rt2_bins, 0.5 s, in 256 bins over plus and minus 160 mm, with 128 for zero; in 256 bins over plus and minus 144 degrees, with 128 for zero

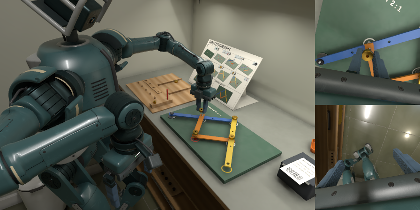R 311 -313 231, -1 0 -100, -38 -92 0, 110. L 448 289 82, 0 0 -100, 85 -53 0, 24. Base. Camera 466 -663 676, -20 83 -52, 97 22 -3

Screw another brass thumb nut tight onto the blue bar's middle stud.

0 128 128 128 128 128 128 0 133 127 123 128 128 128 255 128 128 128
